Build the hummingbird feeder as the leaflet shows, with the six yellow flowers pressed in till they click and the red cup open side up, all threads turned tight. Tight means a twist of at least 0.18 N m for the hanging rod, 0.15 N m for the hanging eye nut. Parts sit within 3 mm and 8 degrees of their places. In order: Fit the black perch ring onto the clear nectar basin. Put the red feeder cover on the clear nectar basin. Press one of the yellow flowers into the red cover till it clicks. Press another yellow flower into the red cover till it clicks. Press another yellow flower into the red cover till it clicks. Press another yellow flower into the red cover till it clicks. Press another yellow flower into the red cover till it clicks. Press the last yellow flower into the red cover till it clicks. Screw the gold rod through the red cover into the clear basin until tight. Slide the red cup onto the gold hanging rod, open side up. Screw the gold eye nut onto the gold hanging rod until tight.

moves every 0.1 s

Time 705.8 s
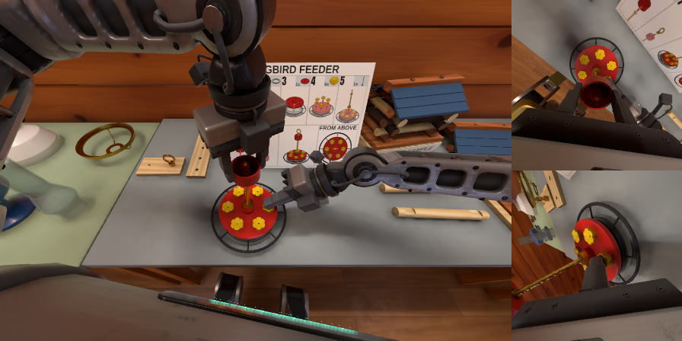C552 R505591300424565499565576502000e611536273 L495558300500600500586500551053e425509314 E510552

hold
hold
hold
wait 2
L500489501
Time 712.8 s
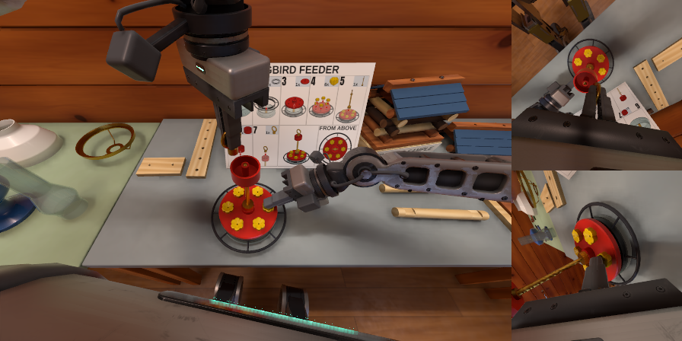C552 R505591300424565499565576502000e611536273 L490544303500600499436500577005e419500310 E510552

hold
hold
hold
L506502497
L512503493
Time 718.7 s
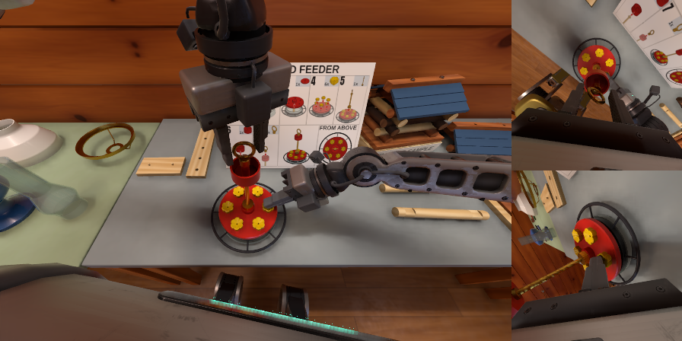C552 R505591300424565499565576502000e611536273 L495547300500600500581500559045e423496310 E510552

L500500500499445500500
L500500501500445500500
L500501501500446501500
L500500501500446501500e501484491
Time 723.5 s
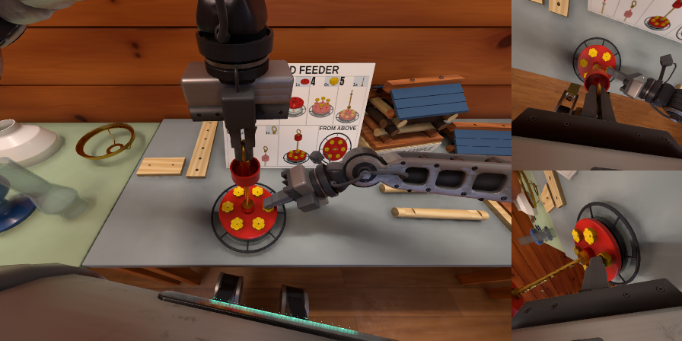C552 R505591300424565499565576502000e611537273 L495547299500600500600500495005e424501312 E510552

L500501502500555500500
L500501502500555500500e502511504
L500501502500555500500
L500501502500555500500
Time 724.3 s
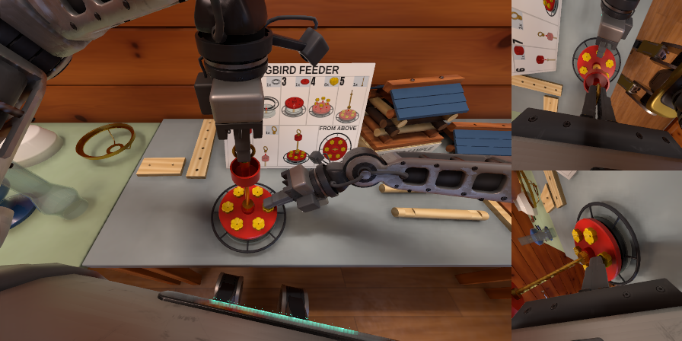C552 R505591300424565499565576502000e611537273 L495547299500600500503500400005e426511315 E510552

L500501501500506500500
hold
hold
L500501501500499500540
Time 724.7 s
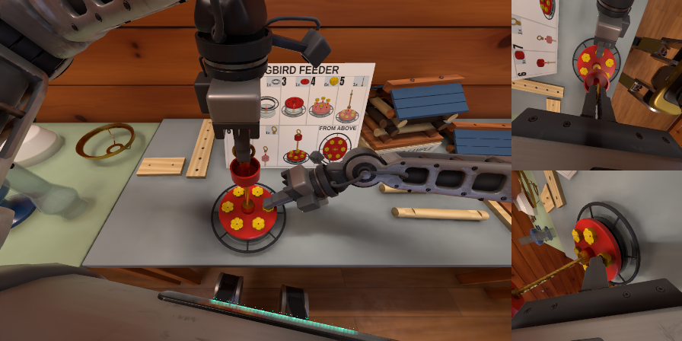C552 R505591300424565499565576502000e611537273 L495547299500600500500500400005e427511315 E510552

hold
hold
hold
L501500501500488500500
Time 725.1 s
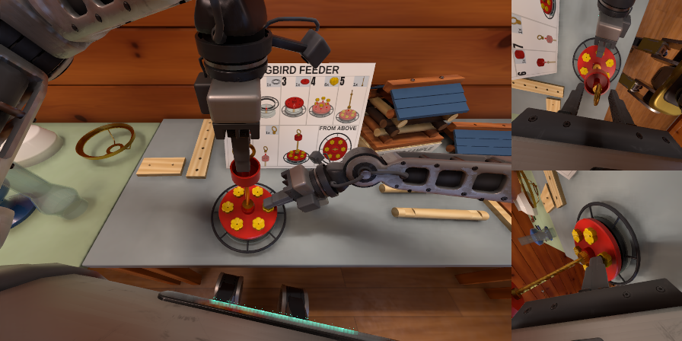C552 R505591300424565499565576502000e611537273 L495548300500600500503500400045e427511315 E510552

L501500501500467500500
L500500500499451500500
L500500500499445500500e496485495
L500500501500445500500
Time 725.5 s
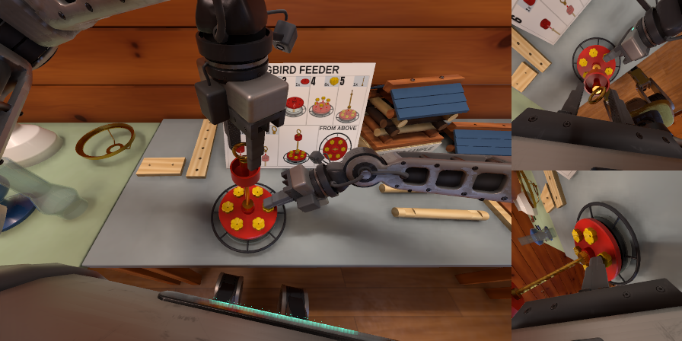C552 R505591300424565499565576502000e611536273 L495547300500600500567500426045e425507314 E510552

L500500501500445501500
L500501500499445500500
L500500500500445500500
L500500501500445500500e497485494
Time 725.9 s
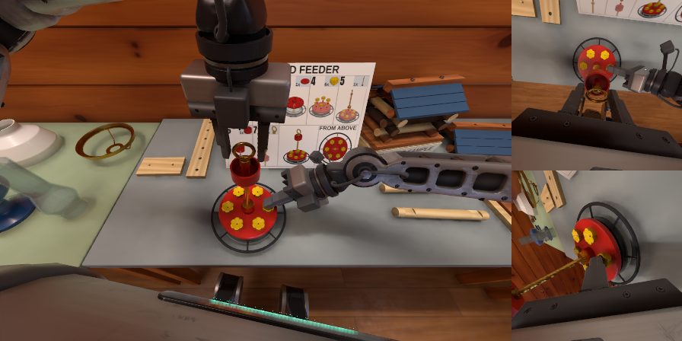C552 R505591300424565499565576502000e611536273 L495547299500600500599500487045e424503312 E510552

L500500501500445500500
L500500501500445500500
L500501501500445500500
L500501500500445500500e498485493
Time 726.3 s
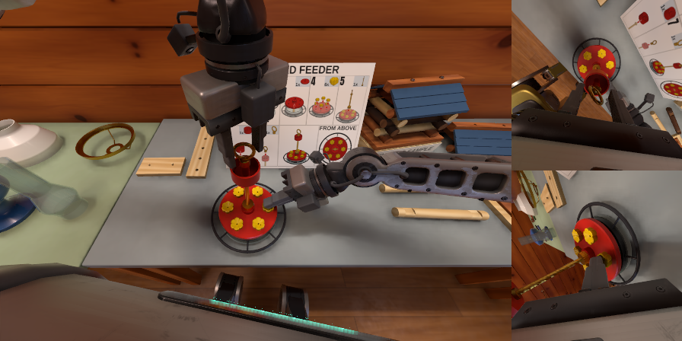C552 R505591300424565499565576502000e611536273 L495548300500600500571500571045e423497310 E510552

L500500500500445500500
L500500501500445500500
L500500501499444500500e499486492
L500500501499444500500
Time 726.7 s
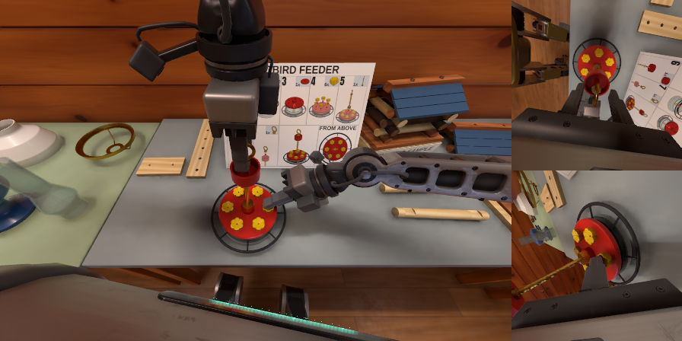C552 R505591300424565499565576502000e611536273 L495547300500600499496501600045e423491307 E510552

L500500500500445500500
L500500501500445500500e501484490
L500500501500445501500
L500500501500445501500
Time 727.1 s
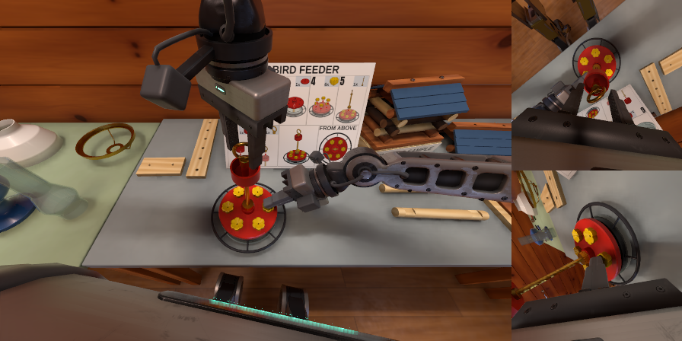C552 R505591300424565499565576502000e611536273 L495547300500600500425500566045e423484303 E510552

L500501500500445500500
L500500500500445500500e503483487
L500500500500445500500
L501500501500445500500
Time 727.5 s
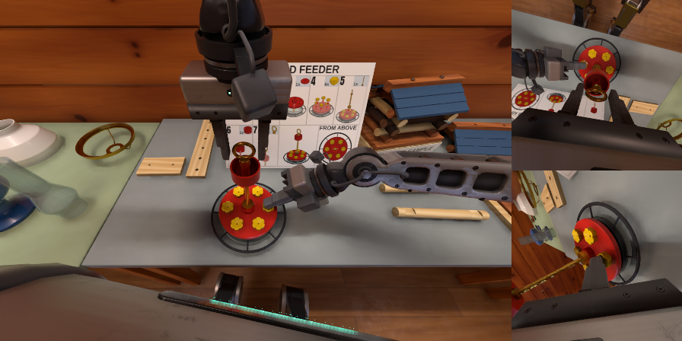C552 R505591300424565499565576502000e611536273 L495547299500600500400500491045e424477298 E510552

L500501501500445500500
L500500501500445501500e507481484
L500500500500445501500
L501500501500457500500
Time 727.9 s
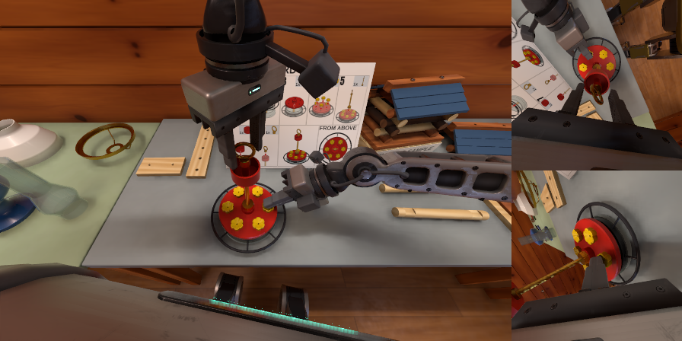C552 R505591300424565499565576502000e611536273 L495547299500600500437500423045e427469291 E510552

L500500501500479500500
hold
hold
L500501500499500500460
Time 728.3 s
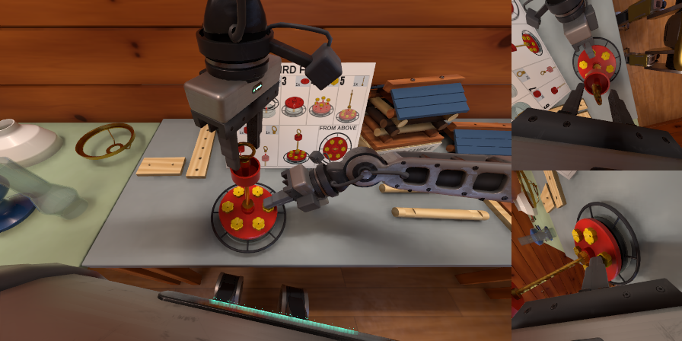C552 R505591300424565499565576502000e611536273 L495547300500600500445500416045e428468290 E510552

L500501500499500500460
L500500501500500500460
L500500501500501499486
L500500501
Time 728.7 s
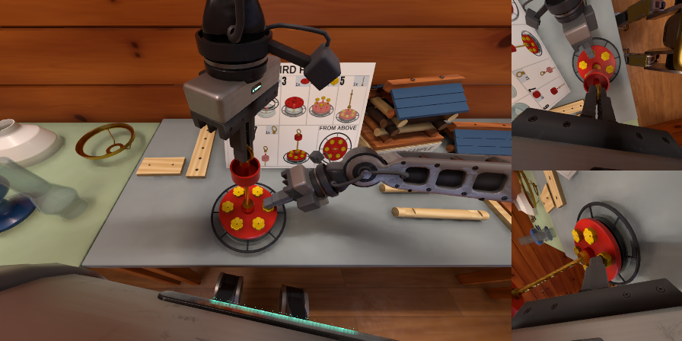C552 R505591300424565499565576502000e611536273 L495547299500600500445500417005e427468290 E510552

L500500501500500500500
L500500501500503500500
L500500501500522500500
L500500501500543500500
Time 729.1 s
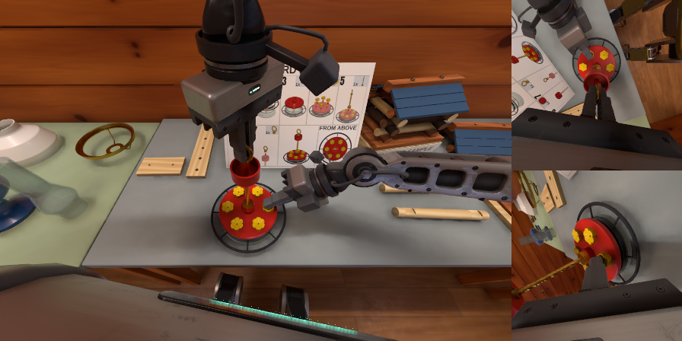C552 R505591300424565499565576502000e611536273 L495548299500600500428500431005e427469291 E510552

L500500501500553500500
L500500501500555500500e495516514
L500500501500556500500
L500500501500555500500
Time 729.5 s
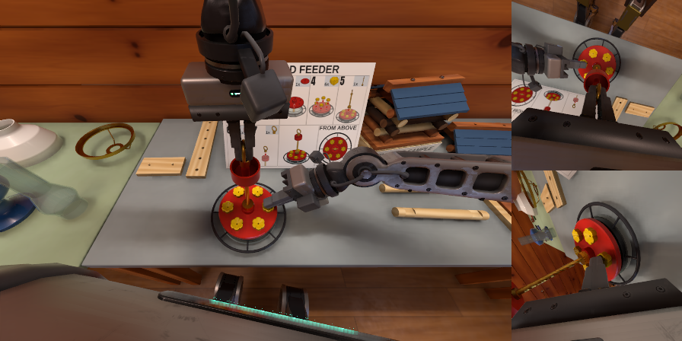C552 R505591300424565499565576502000e611536273 L495547299500600500400500505005e424477298 E510552

L500500501500555500500
L500500501500555500500e497515511
L500500501500555500500
L500500501500555500500
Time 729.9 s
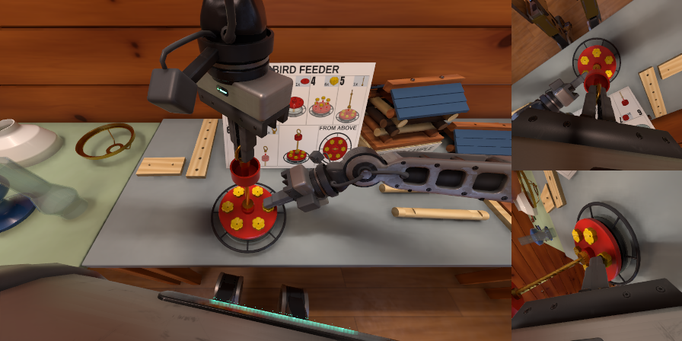C552 R505591300424565499565576502000e611536273 L495548299500600500435500576005e423484303 E510552

L500500501500555499500e498514509
L499500501500556499500
L499500501500556500500
L499500501500555500500
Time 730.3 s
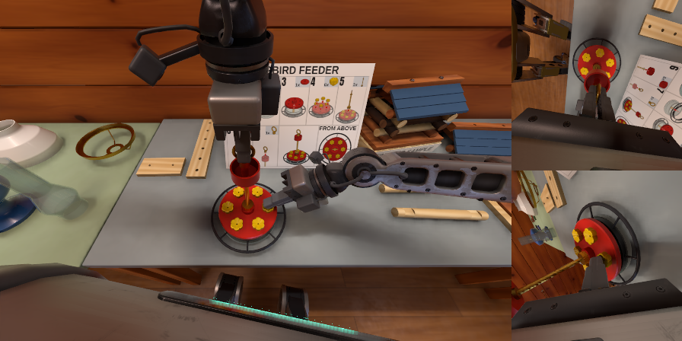C552 R505591300424565499565576502000e611537273 L495548299500600500510500599005e423491307 E510552

L499500501500555500500e500513506
L500500501499555500500
L500500501499555500500
L499500502500555500500e500513506
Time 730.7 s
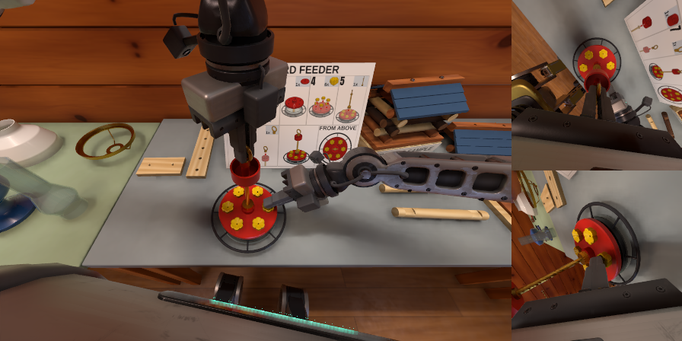C552 R505591300424565499565576502000e611537273 L495548299500600500579500561005e424497310 E510552

L500500502500556499500
L500500502499556500500
L500500502499555500500e502513505
L500501501500555500500
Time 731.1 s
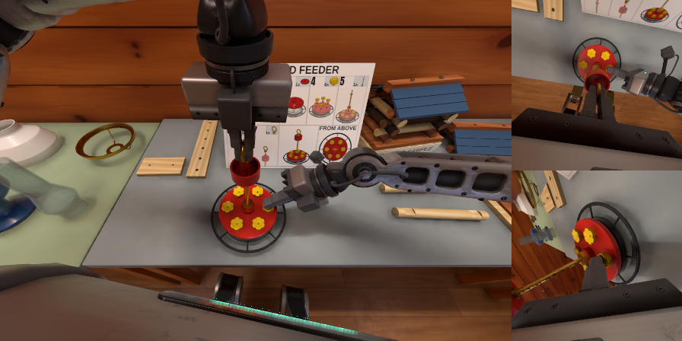C552 R505591300424565500565576502000e611536273 L495548299500600500599500484005e424502313 E510552

L500501501500555500500
L500500502499555500500e502511504
L500500502499555500500
L500501501500556500500
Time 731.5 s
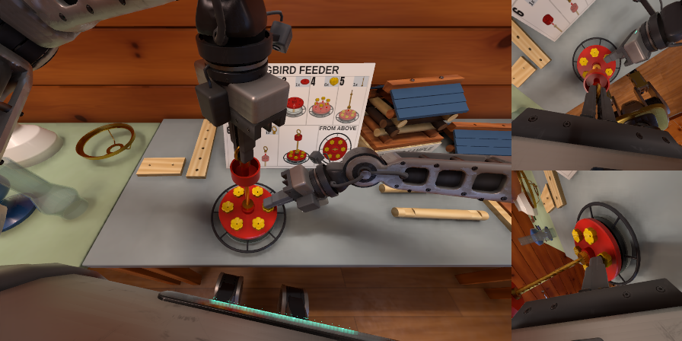C552 R505591300424565500565576502000e611537273 L495548299500600500556500417005e425508314 E510552

L500501501500556500500e504511503
L500501501500552500500
L500500501500533500500
hold
